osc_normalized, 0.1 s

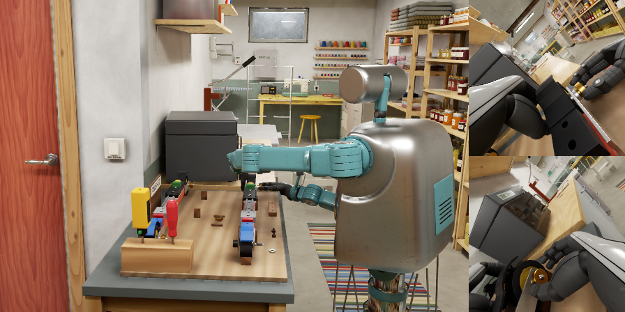R 603 -137 944, 81 58 0, 57 -80 -18, 39, tips 15 18 125, 24 72 126, 6 72 126. L 662 -81 951, 20 -28 -94, -54 77 -34, 7, tips 16 -32 124, 17 -63 125, 6 -45 63. Base. Camera -526 1469 1495, 61 -76 -21, -78 -63 1

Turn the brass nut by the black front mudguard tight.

[0.002, -0.002, 0.009, 0.000, 0.000, 0.000, 0.22, 0.005, 0.006, 0.001, 0.000, 0.000, 0.000, 0.000, 0.000, 0.000, 0.000, 0.000, 0.000, 0.000, 0.000, 0.000, 1.00, 0.000, 0.000, 0.000, 0.000, 0.000, 0.000, 0.000, 0.000, 0.000, 0.000, 0.000, 0.000]
